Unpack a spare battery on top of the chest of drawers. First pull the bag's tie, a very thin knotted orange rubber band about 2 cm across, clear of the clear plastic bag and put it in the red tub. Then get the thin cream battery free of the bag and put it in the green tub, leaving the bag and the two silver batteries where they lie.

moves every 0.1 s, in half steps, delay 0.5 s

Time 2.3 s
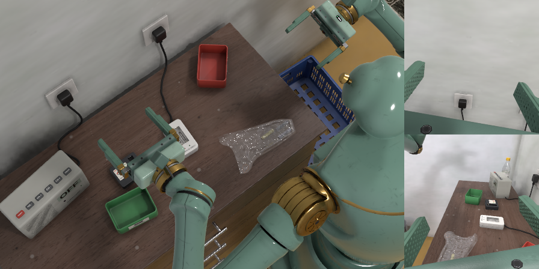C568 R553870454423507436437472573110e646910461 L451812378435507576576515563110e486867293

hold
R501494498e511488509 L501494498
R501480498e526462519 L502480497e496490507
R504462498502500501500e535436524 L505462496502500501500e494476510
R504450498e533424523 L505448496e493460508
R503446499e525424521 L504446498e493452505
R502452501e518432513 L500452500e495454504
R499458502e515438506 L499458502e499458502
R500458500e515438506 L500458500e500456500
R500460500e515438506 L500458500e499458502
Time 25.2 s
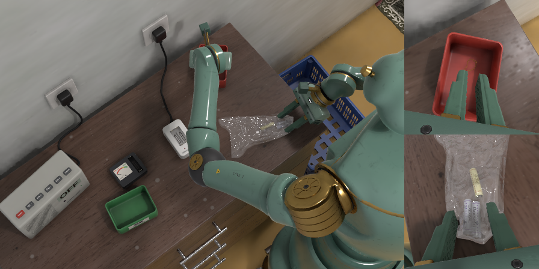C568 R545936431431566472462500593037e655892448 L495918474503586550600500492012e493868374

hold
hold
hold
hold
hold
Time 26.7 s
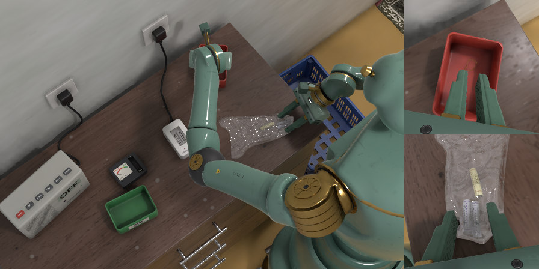C568 R545936431431566472462500593037e655892448 L495918474503586550600500492012e493868374

R504504489499478497500 L564500417505538496507
R504504489501480498500 L563506414503538495500
R503504490501484498500 L563510414503538495508
R504504493501488498500 L565516415504540498500
R503504495499490497500 L563518414504540498503
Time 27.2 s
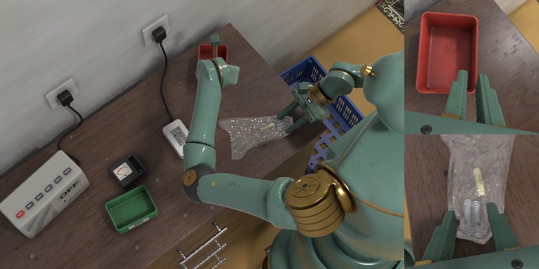C568 R545936430433566467455499589037e654891450 L504917462513585551597500474012e488870362

L561518417503538495500
R502504497500498500500 L557520420503536495500
L546516436502528497500
L533510454501520498500
R503504499 L518506476501512498500
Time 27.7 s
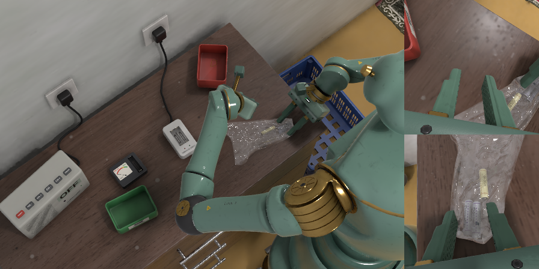C568 R545936427439567457442499581037e650889455 L520919440532583546582500443027e485871344

hold
hold
hold
hold
hold
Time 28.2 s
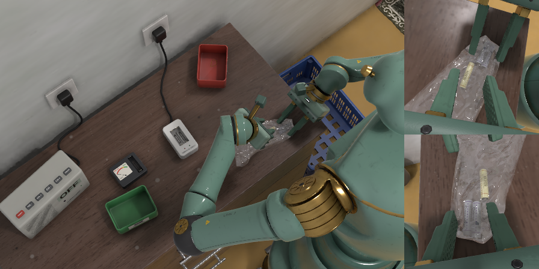C568 R545936427440566455440500580037e650889455 L533923422545581537563500422030e484871333

hold
hold
hold
hold
hold
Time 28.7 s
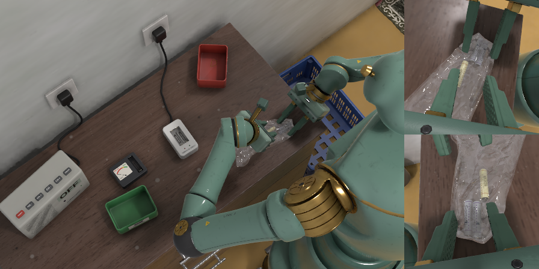C568 R545936427440566455440500580037e650888455 L534924421547581536561500421030e484871333

hold
hold
hold
hold
hold
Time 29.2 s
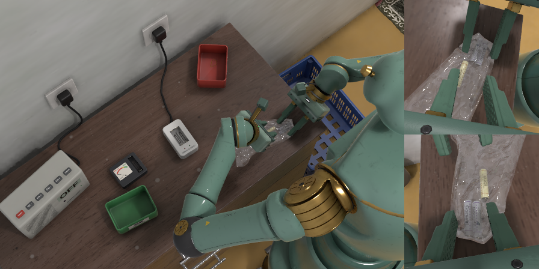C568 R545936427440566455440500580037e650888455 L534924421547581536561500421030e484871333

hold
hold
hold
hold
hold
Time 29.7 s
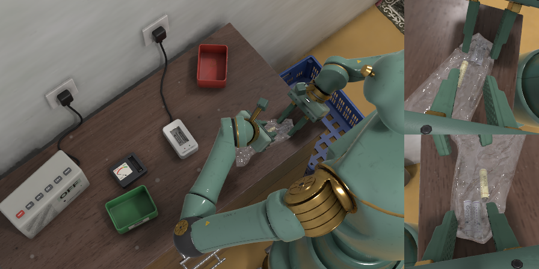C568 R545936427440566455440500580037e650888455 L534924421547581536561500421030e484871333

hold
hold
hold
hold
hold
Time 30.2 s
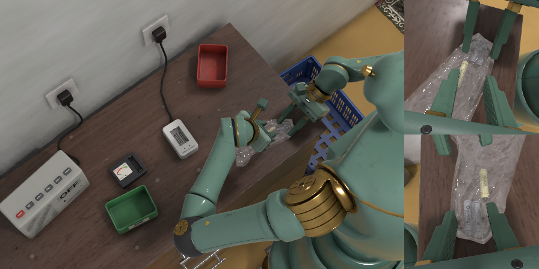C568 R545936427440566455440500580037e650888455 L534924421547581536561500421030e484871333

hold
hold
hold
hold
hold
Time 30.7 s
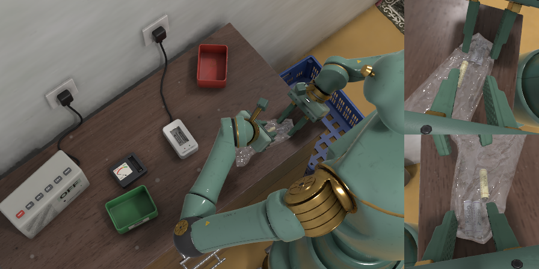C568 R545936427440566455440500580037e650888455 L534924421547581536561500421030e484871333

hold
hold
hold
hold
hold
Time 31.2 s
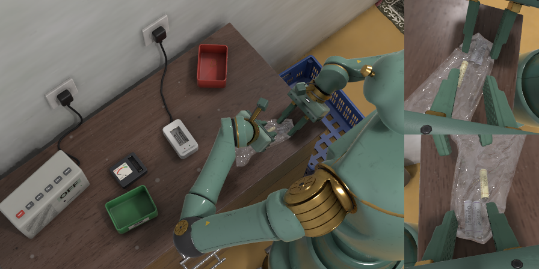C568 R545936427440566455440500580037e650888455 L534924421547581536561500421030e484871333

hold
hold
hold
hold
hold
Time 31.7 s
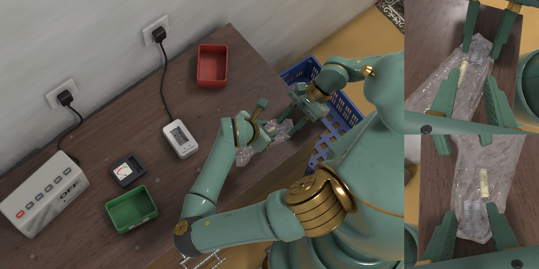C568 R545936427440566455440500580037e650888455 L534924421547581536561500421030e484871333

hold
hold
hold
hold
hold
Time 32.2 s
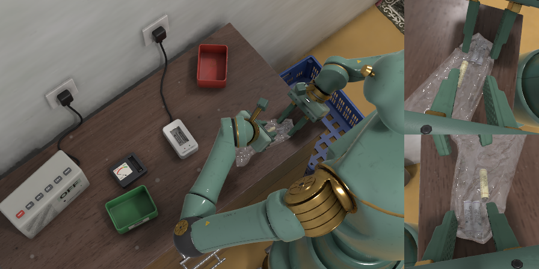C568 R545936427440566455440500580037e650888455 L534924421547581536561500421030e484871333

hold
hold
hold
hold
hold
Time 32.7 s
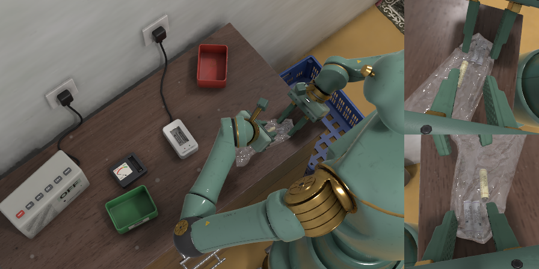C568 R545936427440566455440500580037e650888455 L534924421547581536561500421030e484871333

R503488499 L499500502501502498500
R503472499 L498500503501506498500
R505468503498506503500 L497500505502510497500
R509474508494512506500 L497502505503510495500
R512484507493512508500 L497502505505510496500
R510490506496510507471 L495502504505510496500
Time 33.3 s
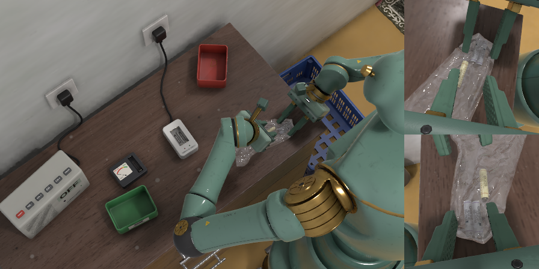C568 R545936427440566455440500580037e650888455 L534924421547581536561500421030e484871333

R505496503 L498502503503508495500
L499502502502506497500
hold
hold
L500498500
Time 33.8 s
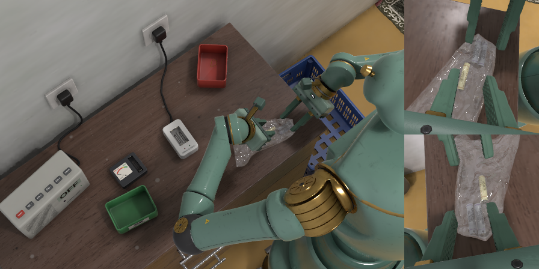C568 R547930428435563457445500583037e655888455 L533924422552578534555500416030e484871335

hold
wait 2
R500508500
R500518500
R500522500
R500518500
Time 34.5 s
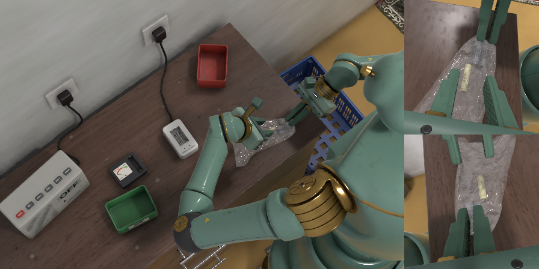C568 R548929429433562458447500585006e657888455 L532924423556576533551500414030e484871335

R500510500
R500504500
hold
hold
hold
hold
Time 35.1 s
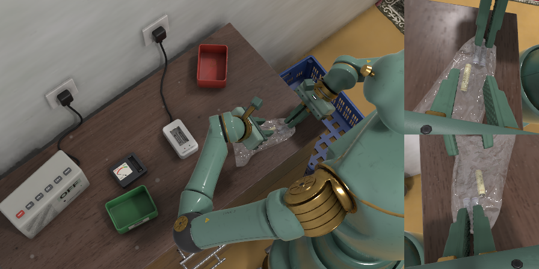C568 R548933429433562458447500585006e656889454 L532924423556576533551500414030e484871335

hold
hold
hold
hold
hold
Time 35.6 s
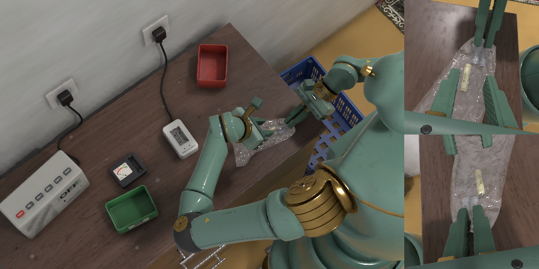C568 R548933429433561458447500585006e656889453 L532924423556576533551500414030e484871335

L510506506500508500489
L523512513500516500477
L532516521500522500500
L533520523500526500500
L530520520500522500500
L522518515500516500500
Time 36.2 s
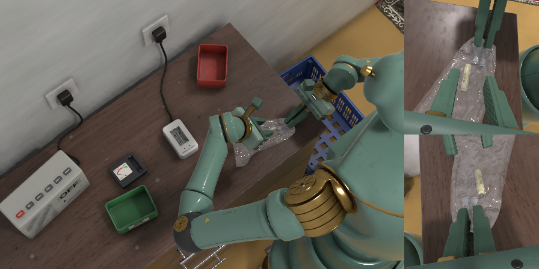C568 R548933429433561458447500585006e656889454 L532924423556576533551500414030e484871335

L513518510
L507520504
L501518498499496502500
L497514498501492503500
L491512495501488503500
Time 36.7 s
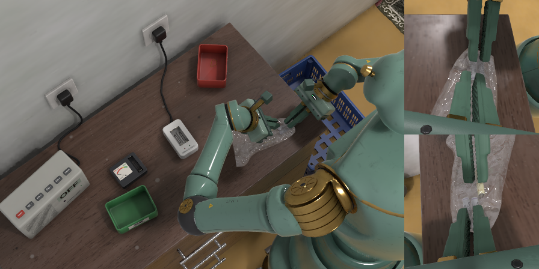C568 R548933429433561458447500585006e656889453 L540929427561576522534500406005e487873347

L488510493499488502500
L491512492499490502500
L492514493
L495512497499498502500
hold
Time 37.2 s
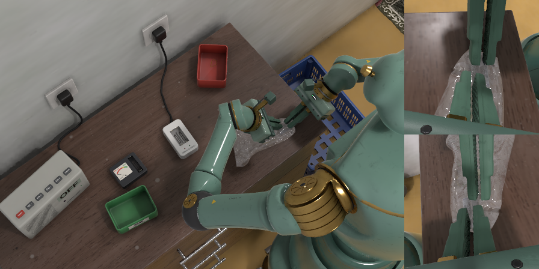C568 R548933429433561458447500585006e656889453 L542934428561577521533500406005e489875349

hold
hold
hold
hold
hold
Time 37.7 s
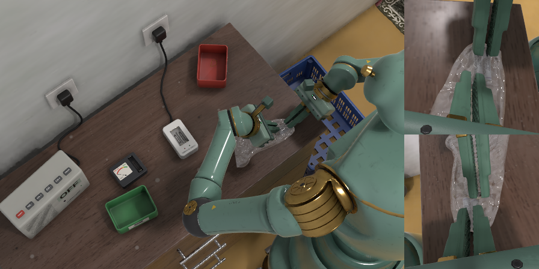C568 R548933429433561458447500585006e656889453 L540936427559577525540500408005e489876346

hold
hold
hold
hold
hold
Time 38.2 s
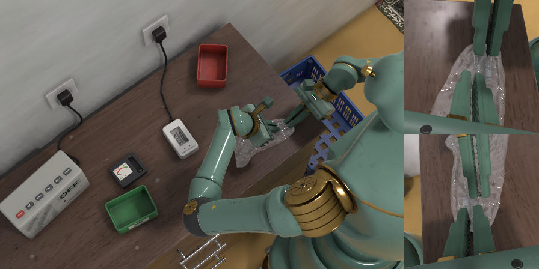C568 R548933429433561458447500585006e656889453 L540936427559577525540500408005e489876346

hold
hold
hold
hold
hold
hold
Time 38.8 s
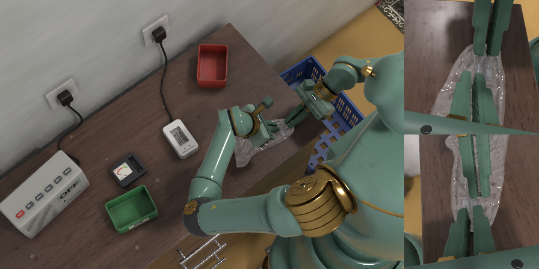C568 R548933429433561458447500585006e656889453 L540936427559577525540500408005e489876346

hold
hold
hold
hold
hold
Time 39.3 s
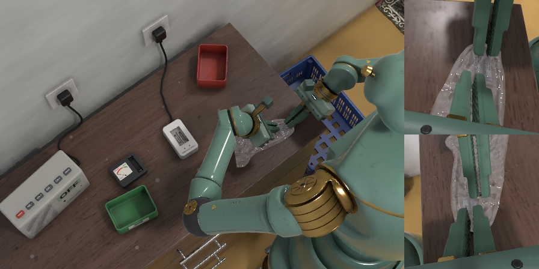C568 R548933429433561458447500585006e656889453 L540936427558577525540500408005e489876346

hold
hold
hold
hold
hold
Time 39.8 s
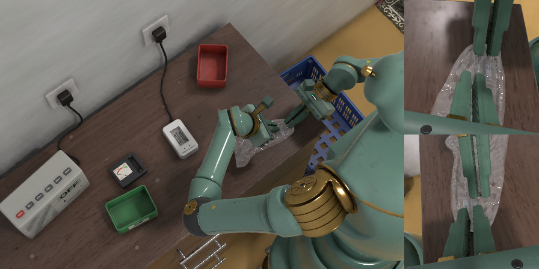C568 R548933429433561458447500585006e656889453 L540936427558577525540500408005e489876346

hold
hold
hold
hold
hold
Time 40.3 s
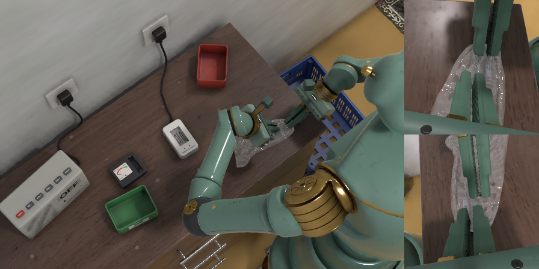C568 R548933429433561458447500585006e656889453 L540936427558577525540500408005e489876346

hold
hold
hold
hold
hold
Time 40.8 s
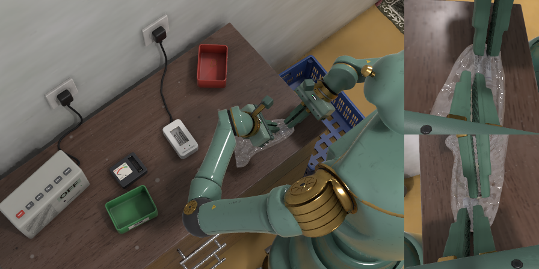C568 R548933429433561458447500585006e656889453 L540936427558577525540500408005e489876346

hold
hold
hold
hold
hold
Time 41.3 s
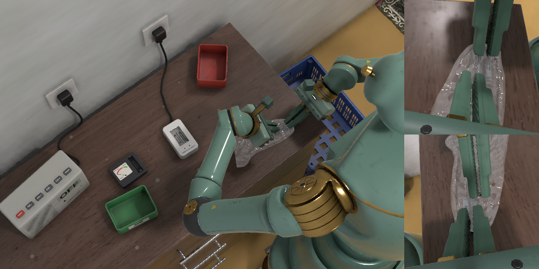C568 R548933429433561458447500585006e656889453 L540936427558577525540500408005e489876346

hold
hold
hold
hold
hold
